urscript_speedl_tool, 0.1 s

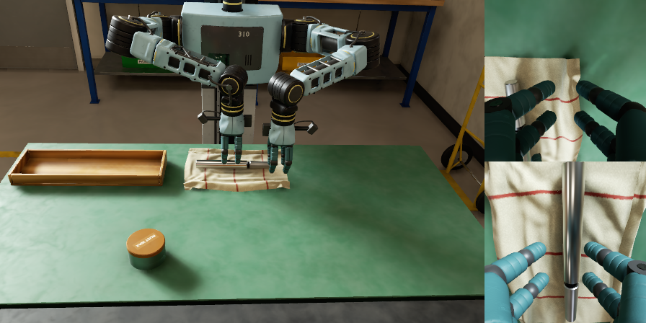R -6 651 1010, 0 100 0, -4 0 100, 37, tips 19 -27 131, 19 27 131, -19 26 131, -19 -26 131. L 122 638 945, 0 100 0, 4 0 -100, 20, tips 19 18 131, 19 -18 131, -19 -17 131, -19 18 131. Base. Camera 706, 2 56 83, 100 -4 0

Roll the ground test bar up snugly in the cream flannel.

speedl(in_tool([0.152, -0.128, 0.010, 0.00, 0.00, 0.00]), a=5) # right
rq_move(172) # right
set_thumb([0.000, 0.000, 0.000]) # right
set_index([0.000, 0.000, 0.000]) # right
set_middle([0.000, 0.000, 0.000]) # right
set_ring([0.000, 0.000, 0.000]) # right
speedl(in_tool([-0.006, 0.000, 0.036, 0.00, 0.00, 0.00]), a=5) # left
rq_move(207) # left
set_thumb([0.000, 0.000, 0.000]) # left
set_index([0.000, 0.000, 0.000]) # left
set_middle([0.000, 0.000, 0.000]) # left
set_ring([0.000, 0.000, 0.000]) # left
set_base([0.000, 0.000, 0.00])
